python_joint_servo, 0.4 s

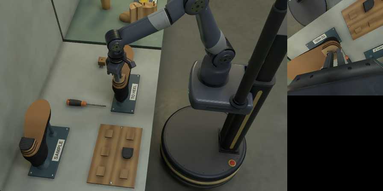R joints -22 34 75 1 71 34, 512 185 1038, 0 1 -100, 21 98 1, 14. Torso joints 526. Base. Camera 291 1036 2067, 7 -60 -80, -99 -13 0
arm.servo_j([-0.383, 0.593, 1.313, 0.010, 1.230, 0.591])
arm.gripper.move(0.014)
torso.move(0.526)
base.move(0.000, 0.000, 0.000)

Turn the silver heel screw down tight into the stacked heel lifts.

arm.servo_j([-0.385, 0.594, 1.312, 0.004, 1.230, -0.306])
